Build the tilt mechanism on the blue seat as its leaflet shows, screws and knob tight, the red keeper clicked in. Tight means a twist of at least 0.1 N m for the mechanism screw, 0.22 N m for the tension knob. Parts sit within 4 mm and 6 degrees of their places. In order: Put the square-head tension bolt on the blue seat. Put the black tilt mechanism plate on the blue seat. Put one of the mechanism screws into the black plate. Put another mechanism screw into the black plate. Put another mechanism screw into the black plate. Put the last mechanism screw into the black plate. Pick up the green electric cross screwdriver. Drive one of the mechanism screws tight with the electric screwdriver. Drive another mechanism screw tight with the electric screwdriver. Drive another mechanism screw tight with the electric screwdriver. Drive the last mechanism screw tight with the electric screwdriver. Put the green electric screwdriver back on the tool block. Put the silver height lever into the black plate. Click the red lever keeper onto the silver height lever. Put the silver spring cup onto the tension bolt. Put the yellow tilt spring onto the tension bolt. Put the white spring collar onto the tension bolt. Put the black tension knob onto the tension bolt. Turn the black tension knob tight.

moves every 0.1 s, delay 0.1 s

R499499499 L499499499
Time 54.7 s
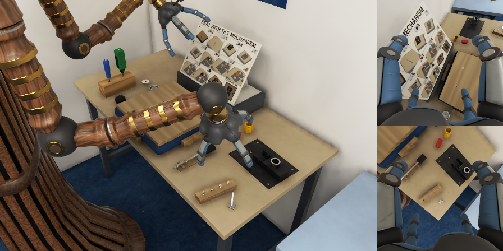C539 R530680454521589541561521424195t500390679i609500679m500609679r391500679e413639413 L500654606566570474507460409196t500610679i610500679m500390679r390500679e389637548

hold
R500500501500499499500
R501501504500497499500
R503501506499495499500
R504501508498493498500
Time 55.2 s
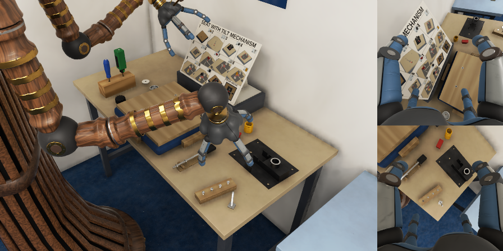C539 R531680455520589542565520426195t500390679i609500679m500609679r391500679e415639414 L500654606566570474508460409196t500610679i610500679m500390679r390500679e389637548

R505503510498491497500
R506504511498490497500
R507503511497488496500e515498498
R507505511496486496500e517497496
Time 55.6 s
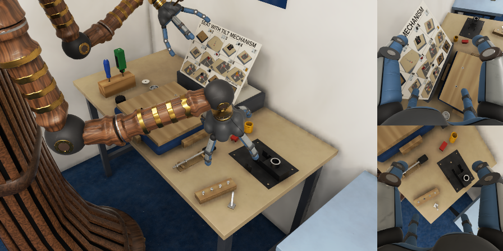C539 R533682461518589541576514437195t500390679i609500679m500609679r391500679e419638414 L501654606566570474508460409196t500610679i610500679m500390679r390500679e389637548

R509507510495484495500e519496496
R509508510494484495500e519496496
R507510508494483495500e519496495
R507511504494482495500e519496493
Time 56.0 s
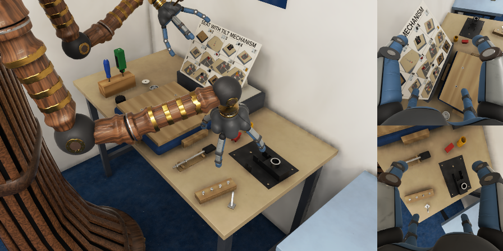C539 R537686465514592537590503457195t500390679i609500679m500609679r391500679e427637412 L501655606566570474508460409196t500610679i610500679m500390679r390500679e389637548

R507513500493482496500e519495491
R505515496492482496500e519494489
R504517493492482496500e518494488
R503519488491482497500e518494487
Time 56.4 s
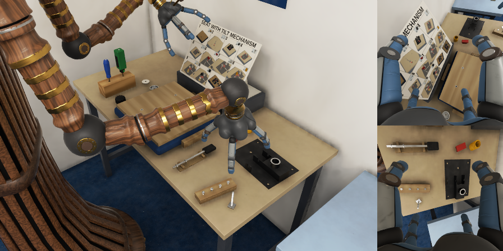C539 R540694464510595530599494485195t500390679i609500679m500609679r391500679e434635408 L501654606566570474508460409196t500610679i610500679m500390679r390500679e389637548

R502520484491482498500e517494486
R500521481491483499500e516494484
R498521478491484500500e514494484
R497521475491485500500e512493484
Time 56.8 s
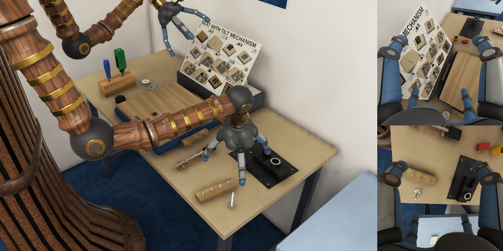C539 R541703456506598518599492513195t500390679i609500679m500609679r391500679e440633401 L501654606566570474508460409196t500610679i610500679m500390679r390500679e389637548

R496520474492486500500e511493484
R496519473492487501500e510494485
R495517474493489501500e509495487
R494515477494491502500e508495488
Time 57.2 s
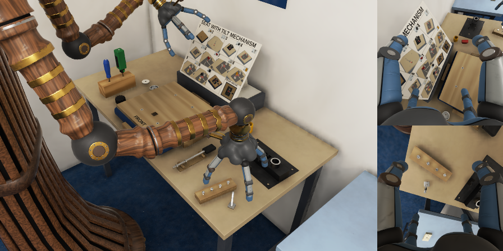C539 R539712444503600507594495533195t500390679i609500679m500609679r391500679e443631395 L500654606566570474508460409196t500610679i610500679m500390679r390500679e389637548

R495512479495492502500e507495490
R496509483496494501500e506496492
R496507488497496501500e505496494
R497504492498498501500
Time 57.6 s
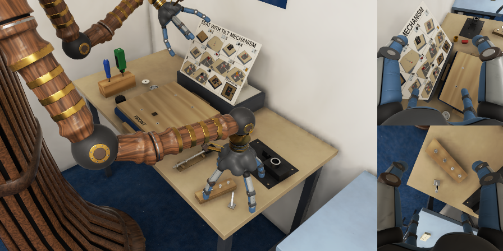C539 R538717436500600501591499542195t500390679i609500679m500609679r391500679e444629391 L501654606566570474507460409196t500610679i610500679m500390679r390500679e389637548

R498501496499499500500
hold
hold
hold
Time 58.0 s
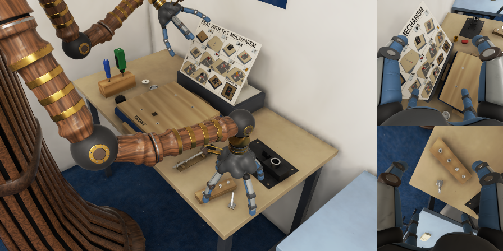C539 R537718435500600500590500543195t500390679i609500679m500609679r391500679e444629391 L501654606566570474508460409196t500610679i610500679m500390679r390500679e389637548

hold
hold
R498498499
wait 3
R499494500t500504500i496500500m500496500r504500500 L488499507504499499500
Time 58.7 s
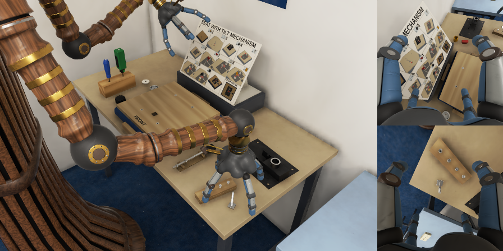C539 R537717435500600500590500543195t500390679i609500679m500609679r391500679e443630391 L501654606566570474508460409196t500610679i610500679m500390679r390500679e389637548

R499490500t500510500i490500500m500490500r510500500 L477499516508498498500
R498497499t500511500i489500500m500489500r511500500 L466499522512498498500
R498507499499500500500t500509500i489500500m500489500r511500500 L460500526515497499500
Rt500507500i489500500m500489500r511500500 L457500529517497500500
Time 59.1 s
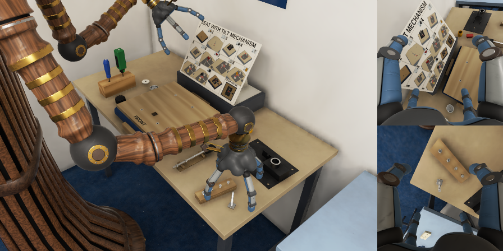C539 R537716435500600500590500543178t500401679i599500679m500599679r401500679e443630391 L490654614568572486509473404196t500610679i610500679m500390679r390500679e382638543

R499501500500500500500t500505500i489500500m500489500r511500500 L458500530518497501500
R499500499t500506500i489500500m500489500r511500500 L458501529518497502500
Rt500506500i489500500m500489500r511500500 L457501529519496504500
Rt500508500i489500500m500489500r511500500 L458500529519496505500
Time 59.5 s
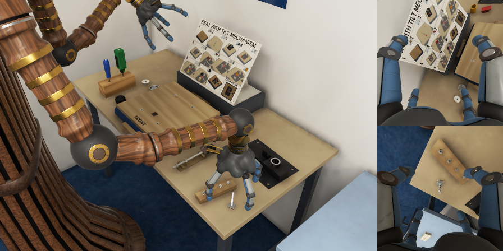C539 R537717435500600500590500543156t500409679i585500679m500585679r415500679e443630392 L471655628567574509514500401196t500610679i610500679m500390679r390500679e374639535

Rt500508500i489500500m500489500r511500500 L458499529519497506500
Rt500509500i489500500m500489500r511500500 L458500529518497508500
Rt500509500i489500500m500489500r511500500 L458501529518496509500
Rt500509500i488500500m500488500r512500500 L459500529518496509500
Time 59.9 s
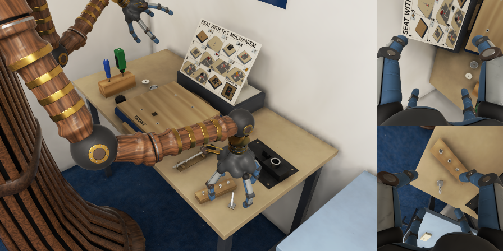C539 R537717435500600500590500543132t500420679i572500679m500572679r428500679e444630392 L452655641558574533516529406196t500610679i610500679m500390679r390500679e369640529

Rt500509500i488500500m500488500r512500500 L458501529517496511500
Rt500509500i488500500m500488500r512500500 L458500530516496512500
Rt500511500i487500500m500487500r513500500 L458500530515496512500
Rt500512500i487500500m500487500r513500500 L458500530513496513500
